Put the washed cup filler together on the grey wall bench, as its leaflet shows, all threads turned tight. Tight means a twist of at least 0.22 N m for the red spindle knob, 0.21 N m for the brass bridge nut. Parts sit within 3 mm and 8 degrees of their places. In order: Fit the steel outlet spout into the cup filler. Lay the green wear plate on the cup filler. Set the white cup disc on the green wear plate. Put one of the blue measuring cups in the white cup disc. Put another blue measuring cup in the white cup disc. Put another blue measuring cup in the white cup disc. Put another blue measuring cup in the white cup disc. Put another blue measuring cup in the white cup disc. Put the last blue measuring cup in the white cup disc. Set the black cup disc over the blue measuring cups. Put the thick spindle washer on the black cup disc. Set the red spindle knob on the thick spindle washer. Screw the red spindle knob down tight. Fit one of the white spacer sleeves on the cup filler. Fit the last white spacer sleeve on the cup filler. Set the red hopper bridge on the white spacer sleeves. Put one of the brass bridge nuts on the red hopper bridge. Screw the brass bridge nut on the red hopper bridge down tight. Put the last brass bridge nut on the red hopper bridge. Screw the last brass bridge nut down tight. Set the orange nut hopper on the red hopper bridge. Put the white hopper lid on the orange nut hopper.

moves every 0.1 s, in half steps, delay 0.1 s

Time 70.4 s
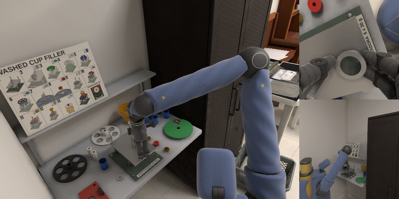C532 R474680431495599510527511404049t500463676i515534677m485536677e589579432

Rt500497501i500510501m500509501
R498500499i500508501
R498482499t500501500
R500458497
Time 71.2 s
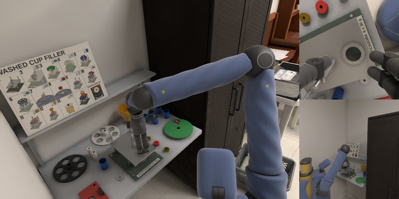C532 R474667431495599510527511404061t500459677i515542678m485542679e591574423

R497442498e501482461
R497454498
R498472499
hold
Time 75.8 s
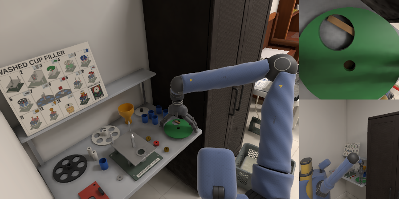C532 R526702490500600500596500472152t500394667i515605669m485605669e626594447

Rt500505503i500494504m500494504
Rt500507504i500493504m500495503
Rt500506504i500493504m500495503
Rt500503502i500494503m500495503
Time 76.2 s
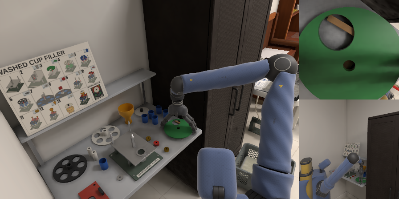C532 R526702490500600500596500472152t500400672i515598674m485598674e626594447

Rt500500499i500499501m500499500
Rt500506503i500495502m500496502
Rt500513506i500490504m500491504
Rt500516507i500487505m500488505
hold
Rt500517507i500486506m500487505
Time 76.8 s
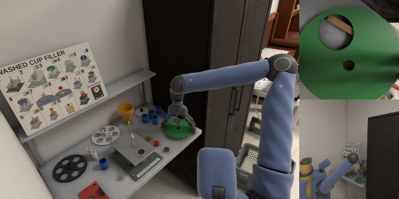C532 R526702490500600500596500472152t500402673i515596676m485596675e626594446

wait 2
Ri500486505
R498494499500504500500
R497478498500514500500
R493462492500526500500e500490490
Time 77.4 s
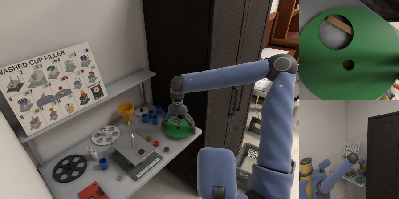C532 R526700490500600500595500468152t500402673i515595676m485595675e626594446

R485454486499542502500e498490489
R472446474499556502500
R453436460497566500500
R435426447497574500500
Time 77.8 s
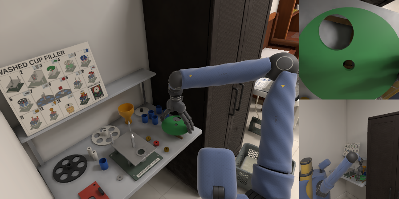C532 R520689485498600499574500433152t500402673i515595676m485595675e624591444

R424424438497576500500e455476484
R422426434496574502500e447460463
R418426432494572501500e443464466
R417428431496572499500e440480483
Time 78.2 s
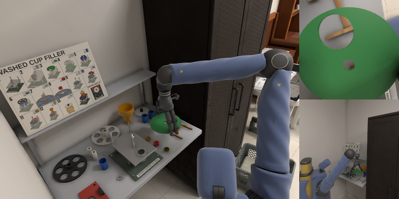C532 R502673471497600498526498403152t500402673i515595676m485595675e612584437

R416436432496572499500e437476474
R414440428496576499500e433472463
R412444424498578499500e428480476
R412456427500578497500e424490488
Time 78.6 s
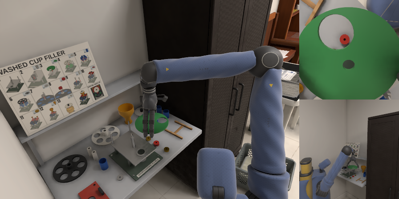C532 R484659456497600498468497405152t500402673i515595676m485595675e596578430

R416468435498576496500e425486474
R426480442498572496500e432484464
R441490452500566497500e448482456
R459500465501558498500e466486462
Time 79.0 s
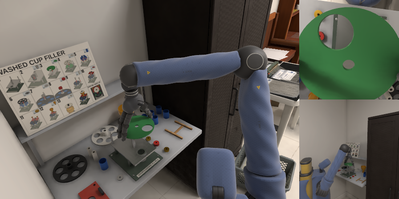C532 R468655443499600498423498436152t500402673i515595676m485595675e580574422

R477508478501548498500e477498488
R487514488501538498500e486508515
R494520495501528498500
R497518498502516501500
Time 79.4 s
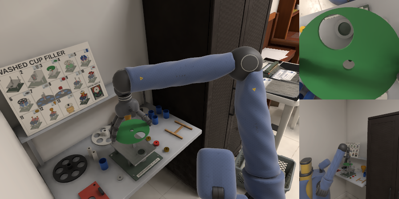C532 R464658440500600500407500463152t500402673i515595676m485595675e576574421

R498508496502506501500
hold
R498498496
hold
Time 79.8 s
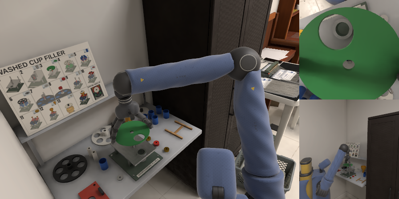C532 R464660440500600500406500465152t500402673i515595676m485595675e577575423

hold
R495498496
R494498495500502500500
R495500496
R498504499
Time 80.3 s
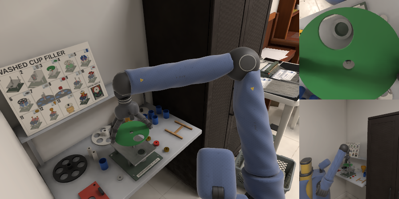C532 R463660440500600500406500466152t500402673i515595676m485595675e576575424

R500508497
R500508497
R498508496
R498508496
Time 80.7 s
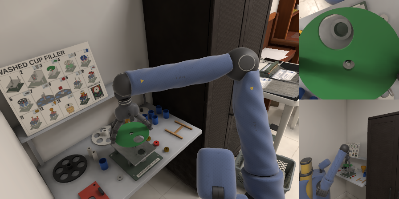C532 R464662440500600500406500466152t500402673i515595676m485595675e576576425

R498510499
R498510499
R500508497
R500508497
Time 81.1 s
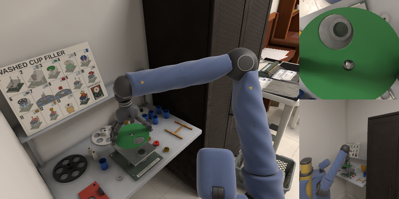C532 R463665440500600500406500466152t500402673i515595676m485595675e576578428

R500508497
R498508499
R498508499
R500510497
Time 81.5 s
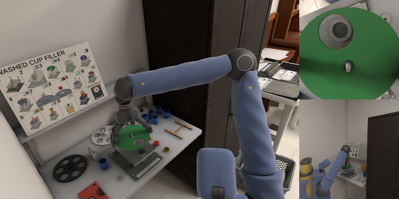C532 R463667440500600500406500466152t500402673i515595676m485595675e576579429

R500510497
R500508497
R497508498
R497508498
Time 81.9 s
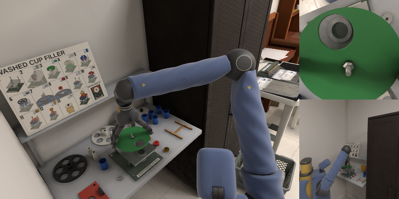C532 R464669440500600500406500466152t500402673i515595676m485595675e576580431

R500508497
R500508497
R500508497e500502503
R498510496
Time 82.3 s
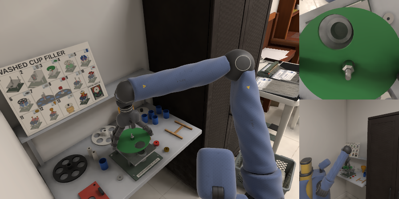C532 R463672440500600500406500466152t500402673i515595676m485595675e576581433

R498510496
R498508499
R498508499
R500508497
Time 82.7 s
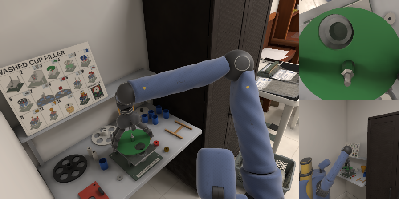C532 R463674440500600500406500466152t500402673i515595676m485595675e576581434

R500510497
R498510499
R498508499
R500508497
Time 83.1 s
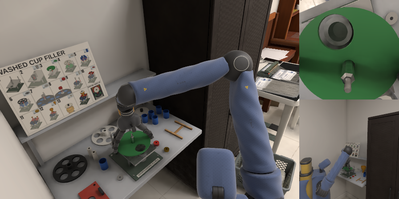C532 R463677440500600500406500466152t500402673i515595676m485595675e576583436

R498508496
R498508496
R498510499
R498510499
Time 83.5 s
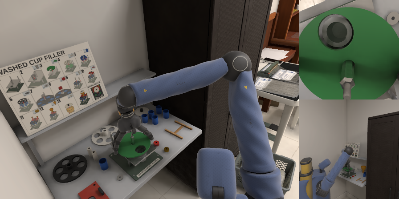C532 R463679440500600500406500466152t500402673i515595676m485595675e576584438

R498508499
R500508497
R500510497
R500510497t500518507i500487505m500489505
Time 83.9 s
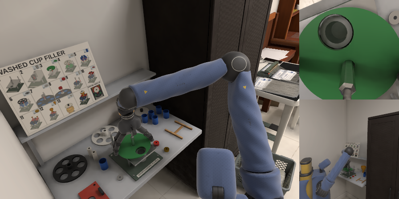C532 R463682440500600500406500466152t500402673i515595676m485595675e576585439

R500508497
R500508497
R497508498
hold
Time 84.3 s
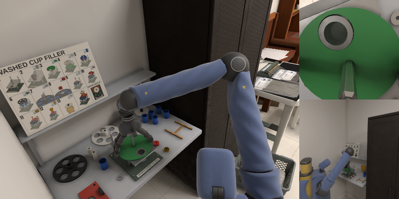C532 R464684440499600500406499466152t500402673i515595675m485596675e576586441

R498498499
hold
hold
R500498497
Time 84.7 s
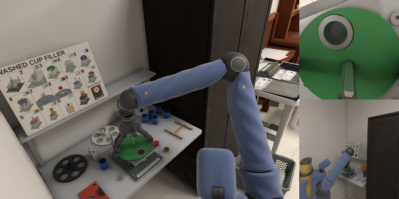C532 R463684440499600500406499466152t500403674i515595675m485596675e576586441

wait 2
R498500499501498498500t500509504i500493503m500493503
Rt500501500i500499500m500499500
R498498496t500499499i500501499m500501499
R498492496t500498498i500502498m500503498
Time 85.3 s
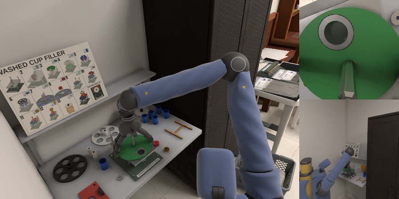C532 R463684440499600500406500466152t500401673i515597675m485597675e576586440

R498470499500502500500t500497498i500504498m500504498
R498446499t500493496i500507496m500507495
R500430497t500493495i500507495m500507495
R498426496t500495497m500505496e498468449
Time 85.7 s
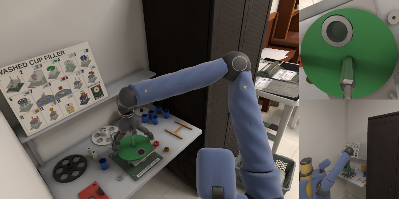C532 R463676440499600500406499466152t500396670i515602672m485602671e577582435

R498428499e496466445
R498428499e496462432
R498436499e496462425
R498448496e495472439
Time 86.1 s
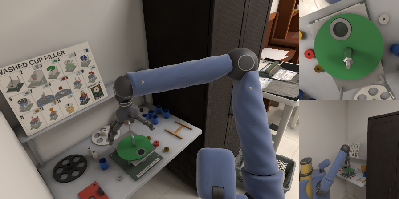C532 R463660440499600500406499466152t500393667i515605669m485606669e577574420

R498470499m500499500e494486471
hold
hold
R498498496
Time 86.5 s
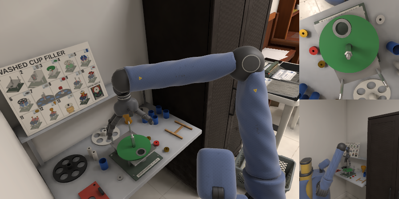C532 R463655440499600500406499466152t500393667i515605669m485605669e576572417

hold
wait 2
R498498496
hold
hold
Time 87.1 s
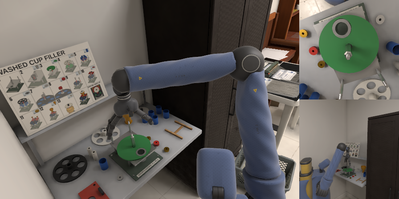C532 R463655440499600500406499466152t500393667i515605669m485605669e576572416

hold
R493492502506492502500t500511507i500493505m500494505
R484488511511482506500t500515509i500489507m500490507
R468490526514478508500t500514508i500489507m500489507
R452496544514478508500t500511504i500489506m500488506
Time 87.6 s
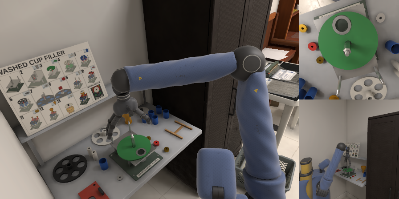C532 R461653442496600505409499458152t500404674i515598673m485598674e576571415

R436502560516476509500t500508502i500490504m500489504
R426510567517476510500t500505500i500491502m500490502e457512511
R423520570517480510500i500487501m500487501
R423530570517482510500t500503500i500488500m500488500
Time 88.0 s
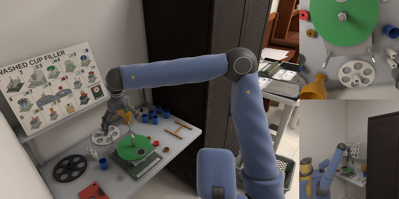C532 R447655456489598515418499443149t500414677i515585678m485584678e566574417

R424546568519484511500t500510500i500489500m500489500
R430558565518488513500t500510500i500489500m500489500e465532547
R433566560515490514500t500509500i500489500m500489500e472534551
R439568555515492514500t500507500i500489500m500489500e473536553
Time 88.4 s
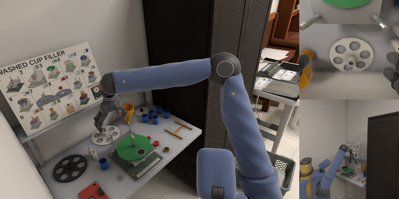C532 R430666472480595524425501434124t500423677i515570678m485570678e557581425

R448566546513494512500t500507500i500489500m500489500e480536550
R457562538510496513500t500508500i500489500m500489500e485534546
R469556529509496512500t500509500i500489500m500489500
R479550519508498509500t500509500i500489500m500489500
